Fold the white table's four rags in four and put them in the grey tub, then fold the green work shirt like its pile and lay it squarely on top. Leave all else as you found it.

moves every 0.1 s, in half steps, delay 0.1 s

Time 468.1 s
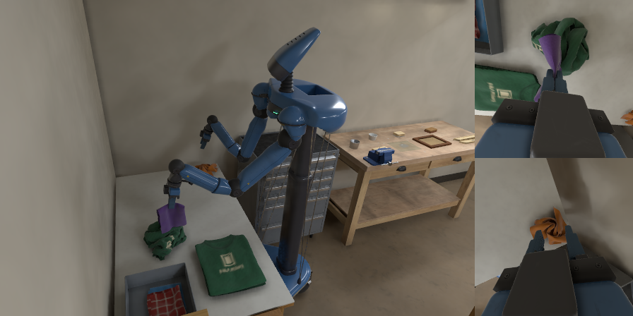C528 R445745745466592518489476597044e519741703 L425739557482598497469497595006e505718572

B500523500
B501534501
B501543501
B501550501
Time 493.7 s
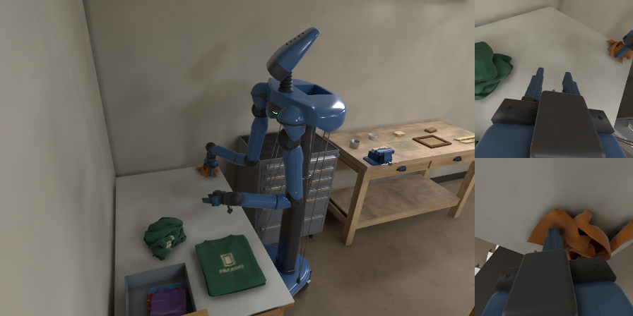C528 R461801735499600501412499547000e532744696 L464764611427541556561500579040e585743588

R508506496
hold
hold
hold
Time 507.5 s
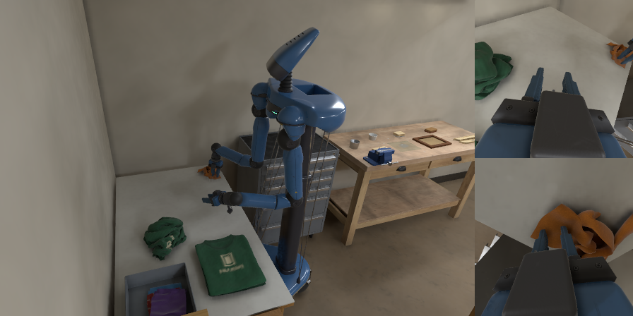C528 R470801732497600501407497537028e541745691 L464763612427541556561500579040e585743588

hold
R500500500500500500497
hold
R500500500500500500497
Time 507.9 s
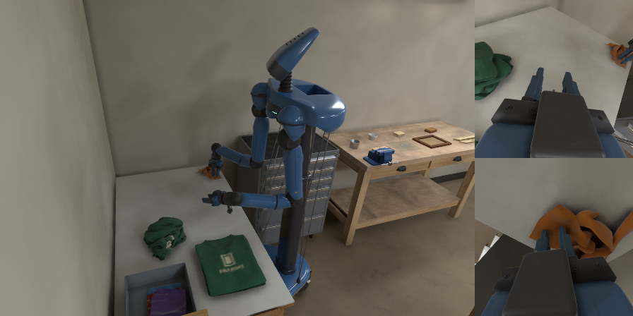C528 R470801732497600501407497537022e541745691 L464763612427541556561500579040e586743588

hold
R500500500500500500497
R500502500
R500504500500500500497
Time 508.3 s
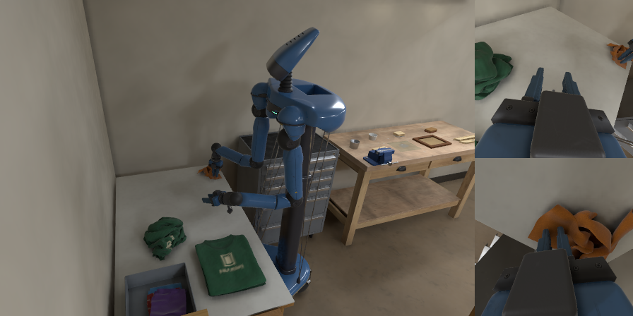C528 R470801732497600501407497537016e541745691 L464763612427541556561500579040e586743588

R500506500
R501506498501500498497
hold
R503508500498500499497
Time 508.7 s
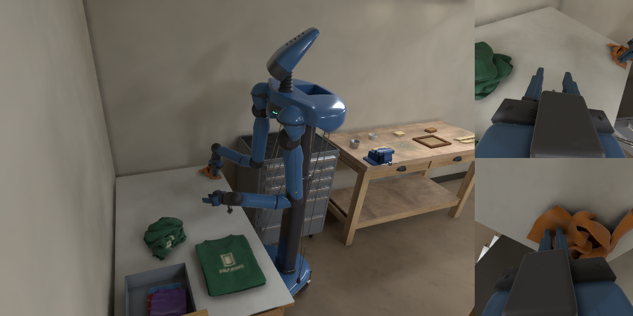C528 R470801732496600502407496537011e541745691 L464763611427541556561500579040e585743588

hold
R503506500498500499497
hold
R503508500
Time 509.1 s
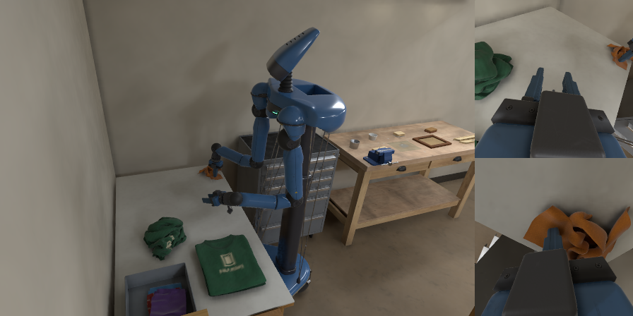C528 R469801732496600501407496537000e541745691 L464764611427541556561500579040e586743588

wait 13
R503506500
hold
hold
hold
hold
hold
hold
hold
hold
hold
R500490500
R503482500
R500486500
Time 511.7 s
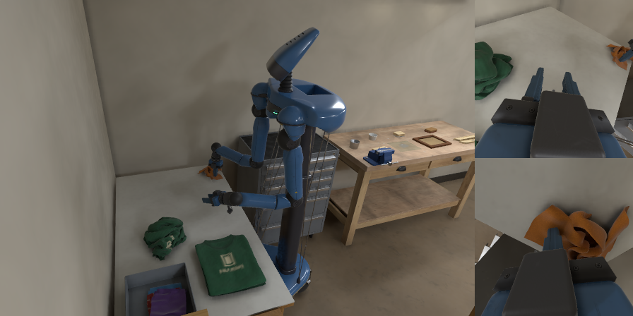C528 R470799732497600501407496537000e540745691 L464764612427541556561500579040e586743588

R501494498
hold
hold
R507496501500514500540
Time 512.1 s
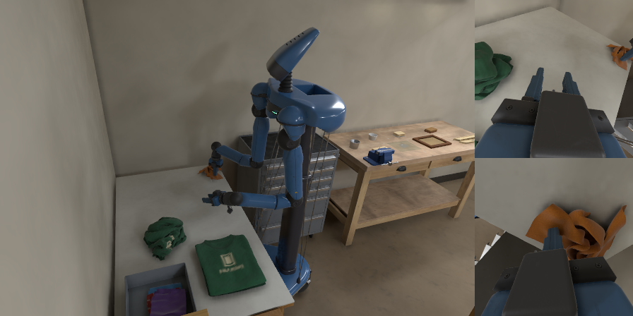C528 R470798732497600501407497537000e541745691 L464763612427541556561500579040e585743588

R516494500500526497540
R517492498500530497540
R516492500498532499540
R514496499498532499531
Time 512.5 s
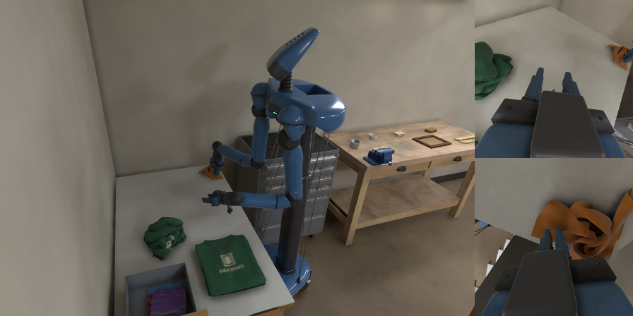C528 R473797732498600501416498554018e542745690 L464763612427541556561500579040e585743588

R511496499500530500500
R510496500500530500500
R509498502498530499500
R507500501498530499500
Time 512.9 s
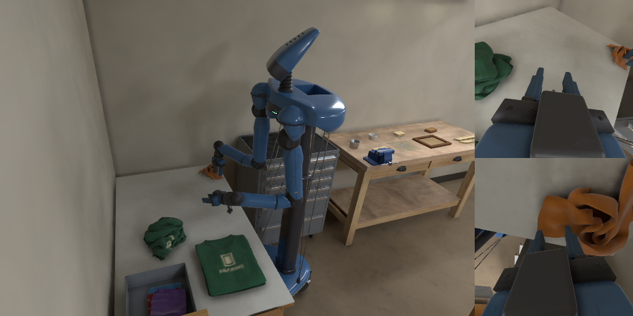C528 R475796732499600501431498572042e544745689 L464763612427541556561500579040e586743588

R507500501500532497500
R504500501500530497500
R502502501498526499500
R500518503
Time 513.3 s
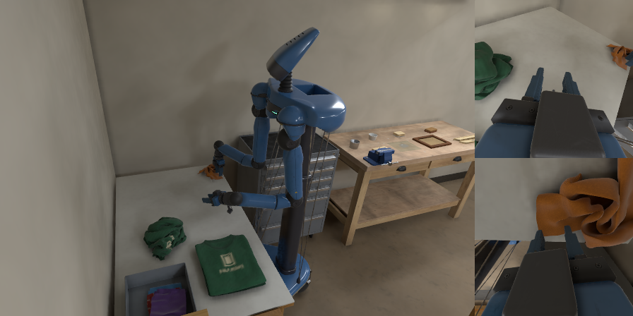C528 R476796732500600500449500586042e544745689 L464763612427541556561500579040e586743588

R499534504500504500500
R500524503
hold
R500500500
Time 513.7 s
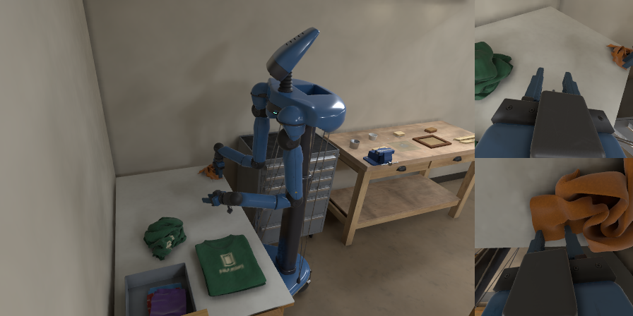C528 R476801733500600500453500588042e543745690 L463763612427541555561500579040e586743588

hold
R500500500500500500497
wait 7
R500500500500500500497
hold
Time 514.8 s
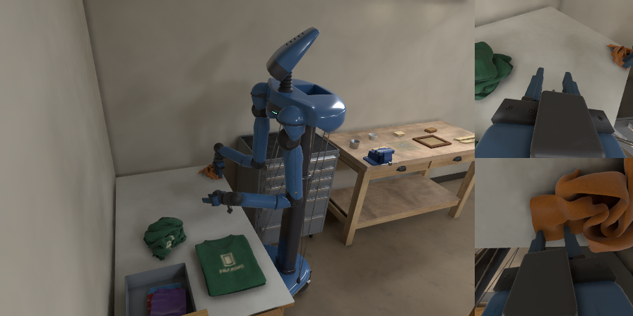C528 R476801733500600500453500588039e543745689 L464763612427541556561500579040e586743588

R500500500500500500497
hold
R500502500500500500497
R500504500
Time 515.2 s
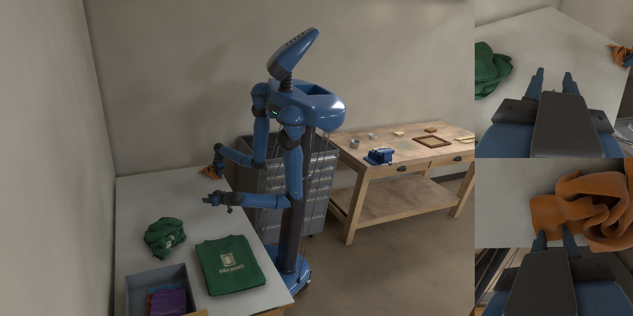C528 R476801733500600500453500588033e543745690 L464763612427541556561500579040e586743588

R500504500500500500497
R500506500
R500506500500500500497
hold
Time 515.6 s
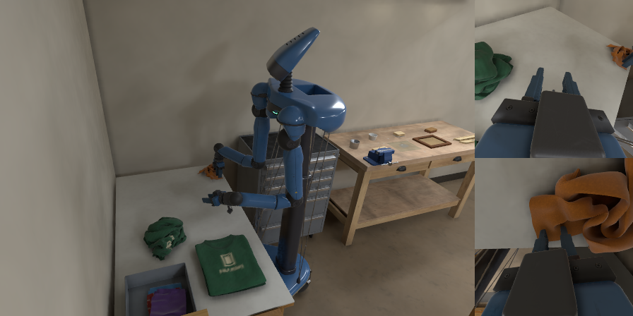C528 R476801733500600500453500588027e543745690 L464763611427541556561500579040e586743588

R501506498500500500497
hold
R500506500498500499497
hold
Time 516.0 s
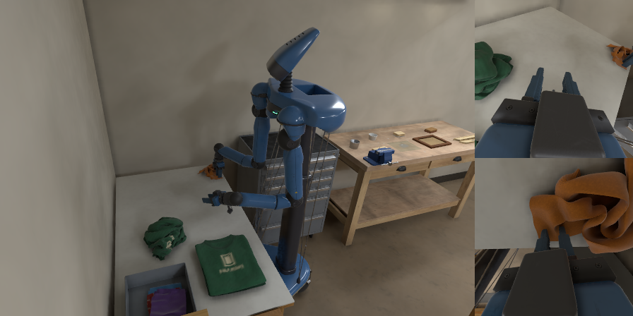C528 R476801733500600500453500588022e543745689 L464764611427541556561500579040e586743588

R502506501500500500497
hold
R501506498500500500497
hold
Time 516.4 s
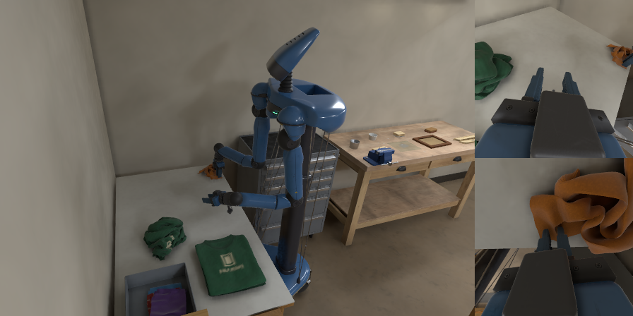C528 R476801733500600500453500588016e543745690 L464763611427541556561500579040e586743588

R501506498500500500497
hold
R502506501498500499497
hold
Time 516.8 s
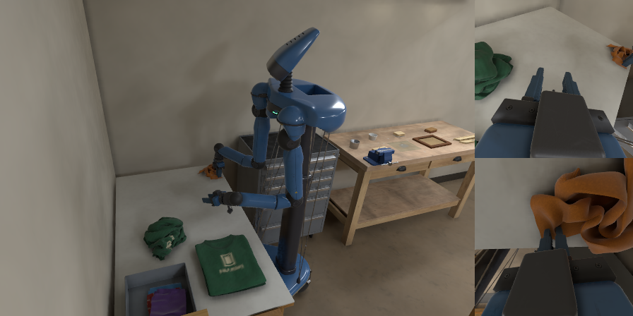C528 R476801733500600500453500588011e543745689 L464763611427541556561500579040e585743588

R500506500500500500497
hold
R501506498
hold
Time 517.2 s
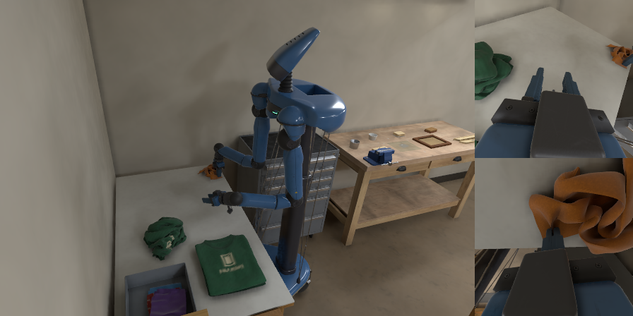C528 R476801733500600500453500588002e543745690 L464763611427541556561500579040e585743588

R503506497
R504506495500500500507
hold
R504508495
R504506495
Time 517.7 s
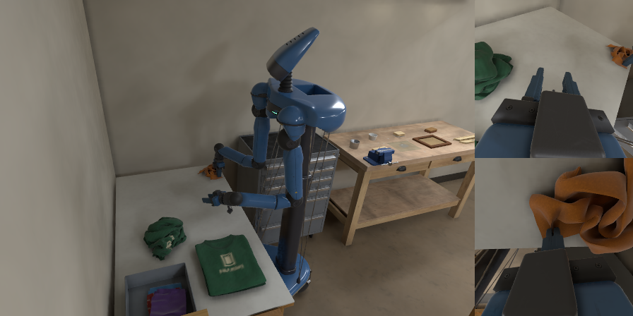C528 R476801733499600500453499588002e544745689 L464763612427541556561500579040e585743588

R504506495
R504508495
R504506495
R504506495
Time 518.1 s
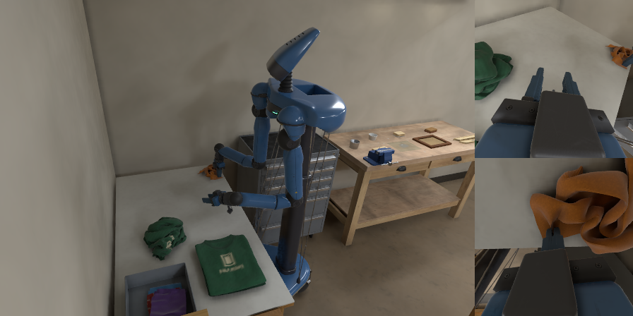C528 R477801732499600500453499588002e544745689 L464763611427541556561500579040e585743588

hold
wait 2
R501508498498500499504
hold
hold
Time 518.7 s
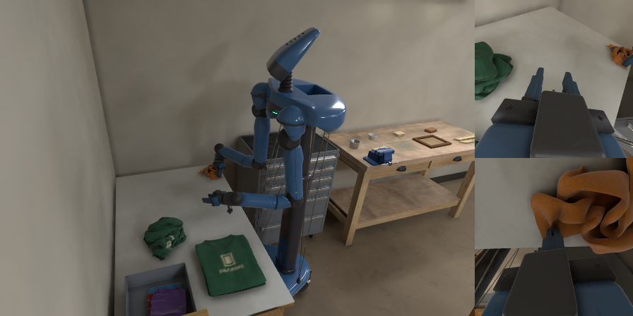C528 R477801732500600500453500588002e545745689 L464763611427541556561500579040e586743588

hold
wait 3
R492466494500496500500
R483432486498492499500
R474420484500488500500
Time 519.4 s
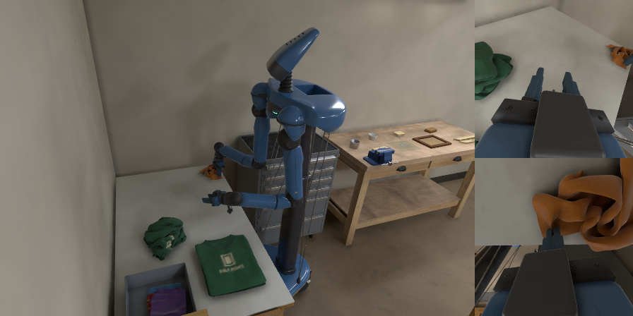C528 R476796731500600500451500587002e544745689 L464763612427541555561500579040e586743588

R470420480500484503500
R464420478503480513500
R460422476506476521500
R457424473507474523500
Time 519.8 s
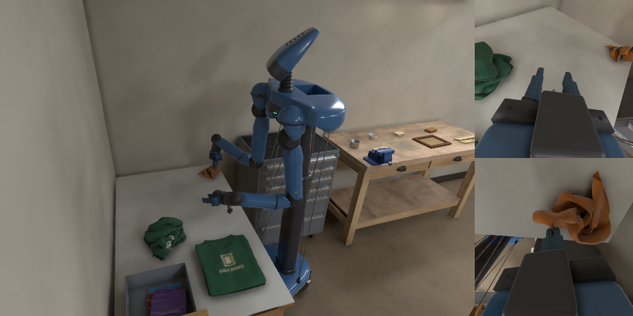C528 R469779726493600502440495580002e540745691 L463763612427541555561500579040e585743588

R454426471505474525500
R451426468504474524500
R449428464504474521500
R451432463505474519500
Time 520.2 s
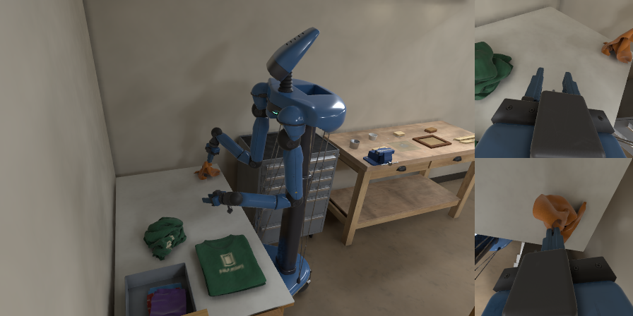C528 R458762719475597503428479566002e538745692 L464763612427541556561500579040e586743588

R452432461505474519500
R454434458504474521500
R456436456505476522500
R458434453505478522500
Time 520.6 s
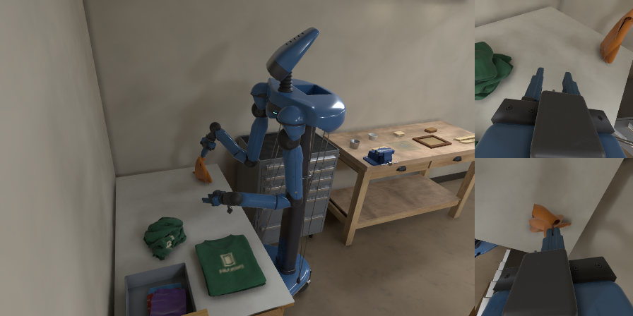C528 R448747710460592500420465550002e531744694 L463764612427541555561500579040e586743588

R459434449505478519500
R458432443505478522500
R461432437505480525500
R463434434505480522500
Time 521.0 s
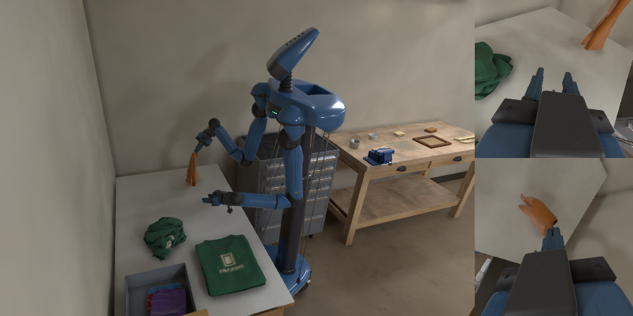C528 R439732698446584497420450535002e524743693 L463763612427541555561500579040e586743588

R466438431503480518500
R467444430503480513500
R470450426504480508500
R471460425505480507500
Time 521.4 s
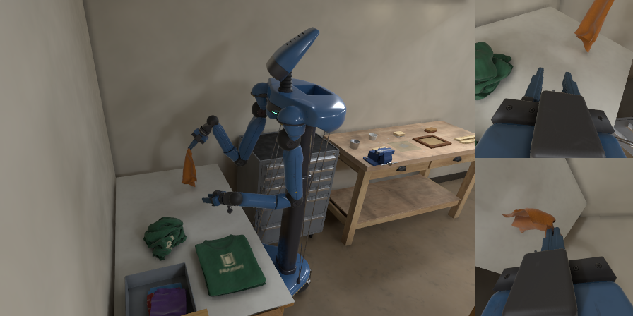C528 R431719683437577491423440521002e514741690 L464763612427541555561500580040e586743588

R469470424507480508500
R472480423508478506500
R475488423510480503500
R477492420513480500500
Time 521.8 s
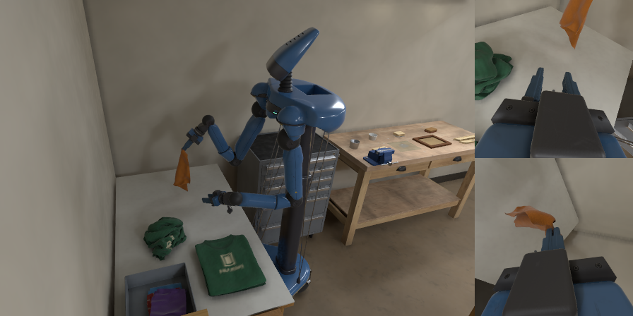C528 R425713666436575485423436505002e505737684 L463764612427541555561500580040e586743588

R478494416514480499500
R480496414516478500500
R481498418516480500500
R490498448508488499500
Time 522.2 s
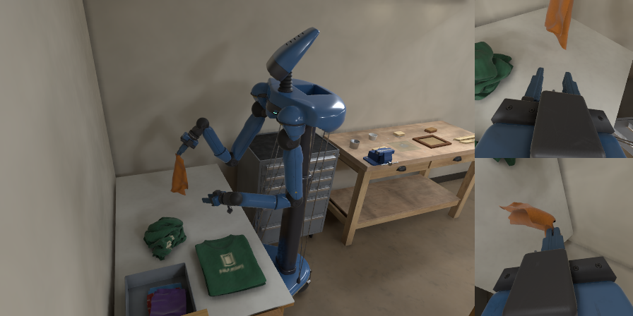C528 R420712647439578485424437486002e499733674 L463764612427541555561500580040e586743588

hold
hold
hold
hold
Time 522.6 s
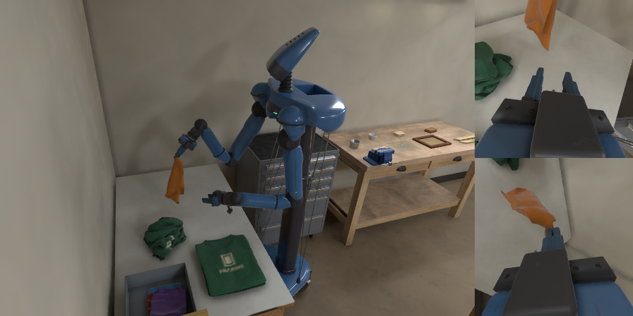C528 R419712643440578484424438482002e498731671 L464763612427541556561500579040e586743588

hold
hold
hold
hold
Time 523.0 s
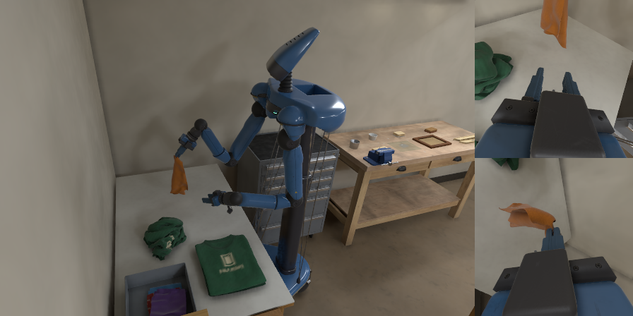C528 R419712643440578484424438482002e498731671 L463764611427541556561500579040e585743588

hold
hold
hold
hold
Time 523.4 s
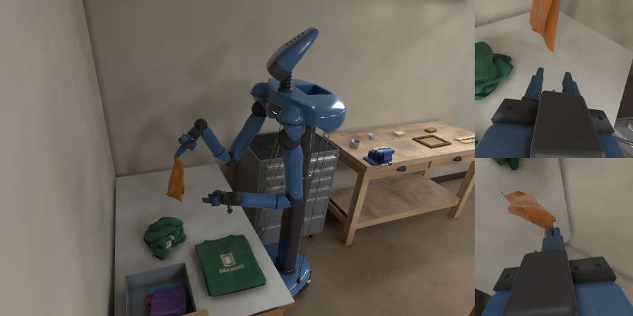C528 R419712643440578484424438482002e498731671 L464763612427541555561500579040e585743588

hold
hold
hold
hold
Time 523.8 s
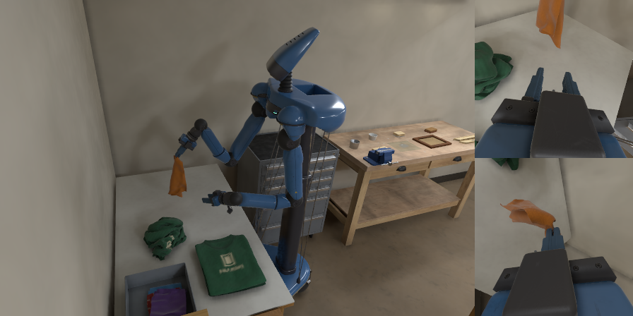C528 R419712643440578484424438482002e498731671 L463764612427541556561500579040e585743588

hold
hold
hold
hold
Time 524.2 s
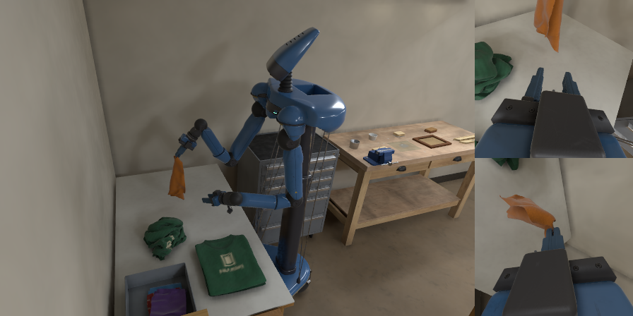C528 R419712643440578484424438482002e498731671 L463764612427541556561500579040e586743588

hold
hold
hold
hold
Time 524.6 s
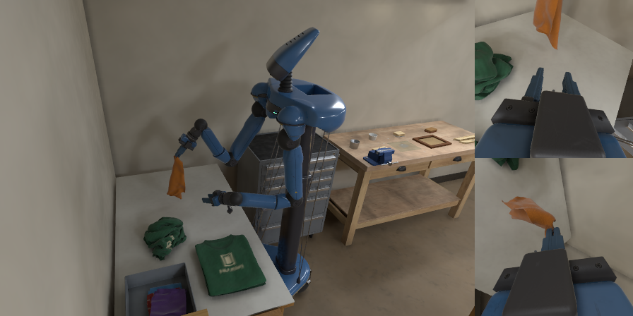C528 R419712643440578484424438482002e498731671 L464764612427541556561500579040e586743588

hold
hold
hold
hold
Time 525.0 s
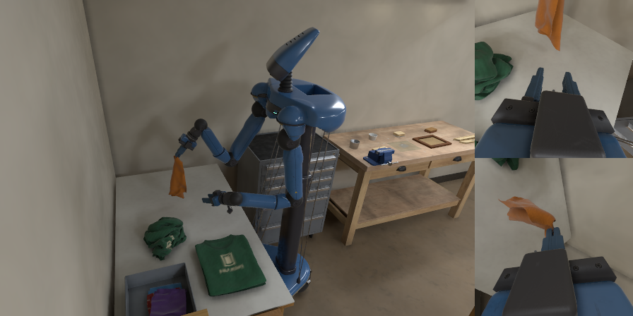C528 R419712643440578484424438482002e498731671 L464764612427541556561500579040e586743588

hold
hold
hold
hold
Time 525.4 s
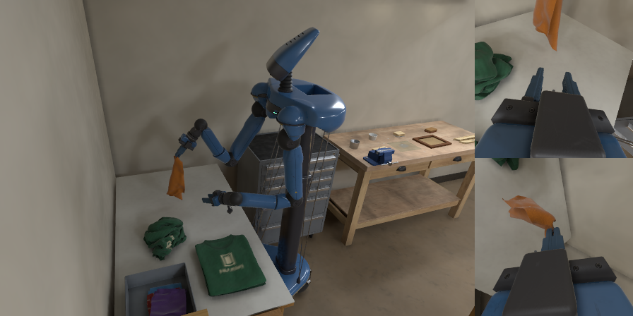C528 R419712643440578484424438482002e498731671 L464764612427541556561500579040e586743588

hold
hold
hold
hold
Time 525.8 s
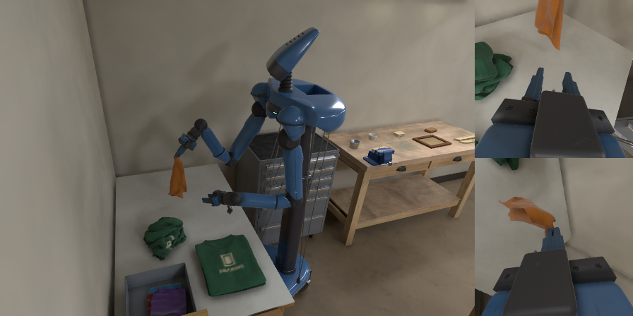C528 R419712643440578484424438482002e498731671 L464764612427541556561500579040e586743588

hold
hold
hold
hold
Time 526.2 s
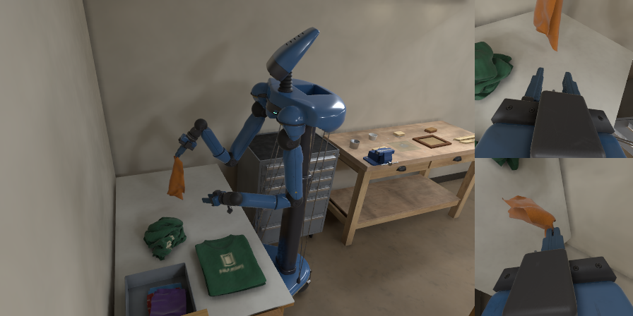C528 R419712643440578484424438482002e498731671 L464764612427541556561500579040e586743588

hold
hold
hold
hold
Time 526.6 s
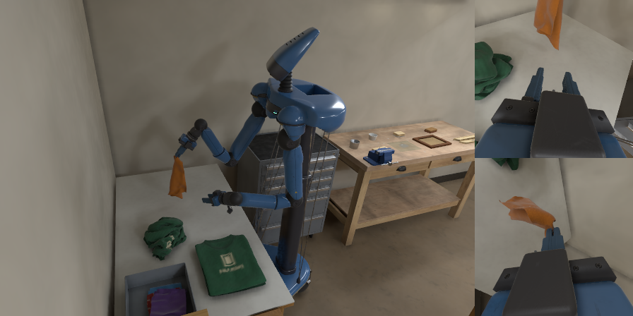C528 R419712643440578484424438482002e498731671 L464764612427541556561500579040e586743588

hold
hold
hold
hold
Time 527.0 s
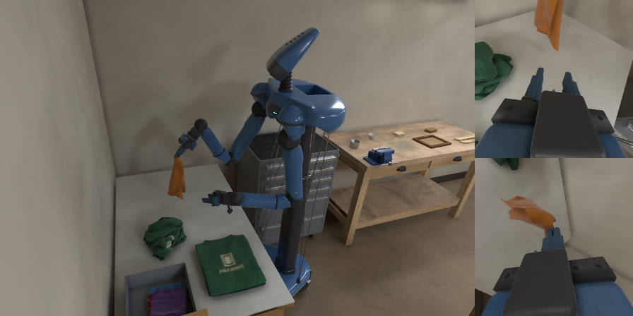C528 R419712643440578484424438482002e498731671 L464764612427541556561500579040e586743588

hold
hold
hold
hold
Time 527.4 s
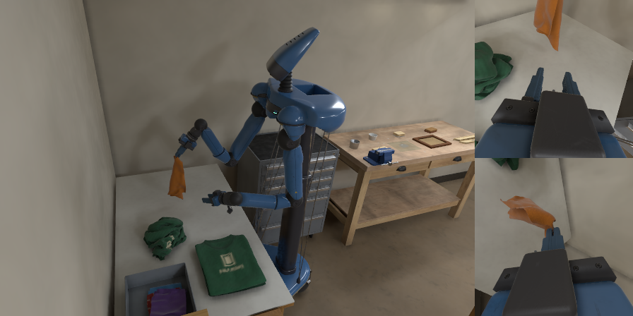C528 R419712643440578484424438482002e498731671 L464764612427541556561500579040e586743588

hold
hold
hold
hold
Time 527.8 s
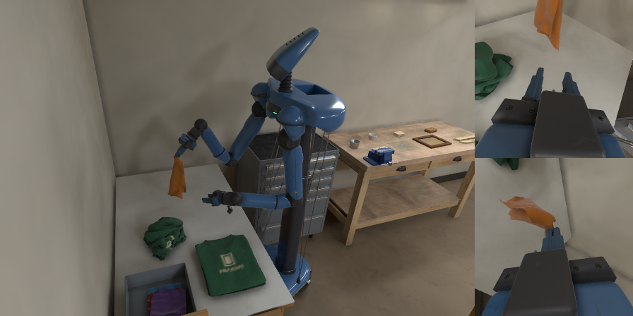C528 R419712643440578484424438482002e498731671 L464764612427541556561500579040e586743588

hold
hold
hold
hold
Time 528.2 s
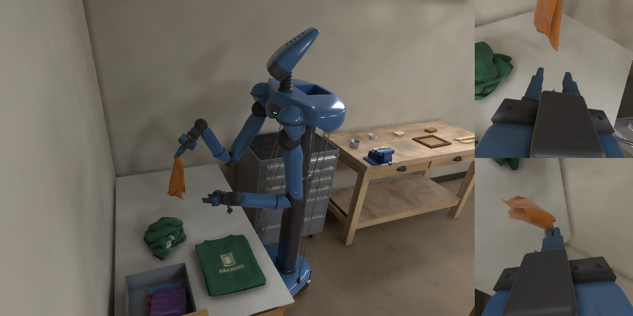C528 R419712643440578484424438482002e498731671 L464764612427541556561500579040e586743588

hold
hold
hold
hold
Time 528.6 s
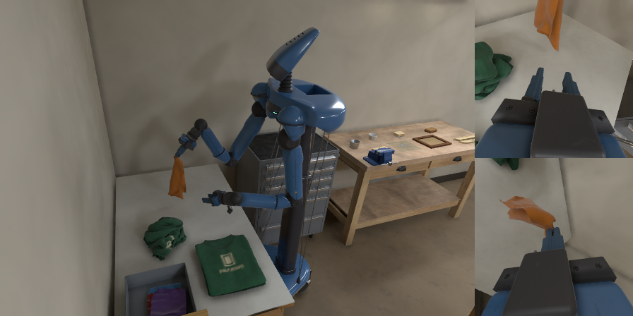C528 R419712643440578484424438482002e498731671 L464764612427541556561500579040e586743588

hold
hold
hold
hold
hold
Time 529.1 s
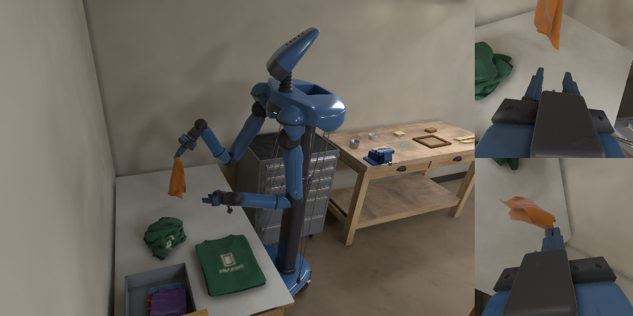C528 R419712643440578484424438482002e498731671 L464764612427541556561500579040e586743588

hold
hold
hold
hold
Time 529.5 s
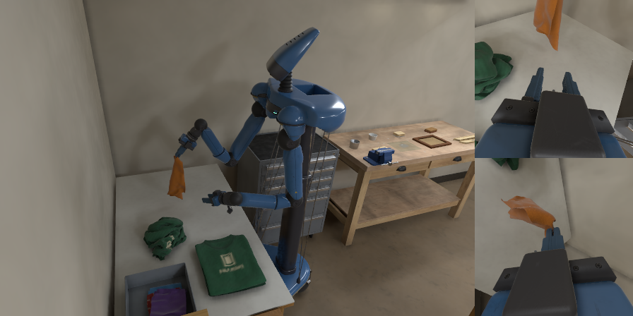C528 R419712643440578484424438482002e498731671 L464764612427541556561500579040e586743588

L484498510498496499494
L465496521498492499500
L459496526498490499500
L457496524498490496500
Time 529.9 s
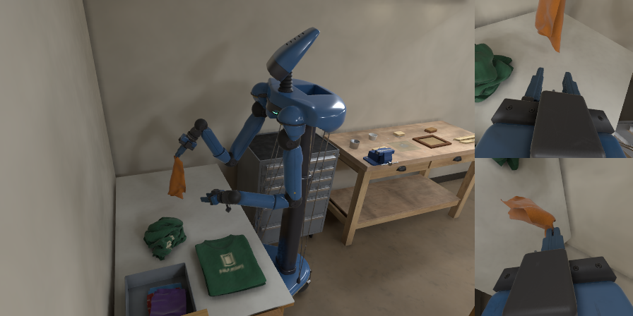C528 R419712643440578484424437482002e498731671 L460763614426541553558500581040e583744587

L458498523498490496500
L460496521498490499500
L462498521498490499500
L462498521498490499500
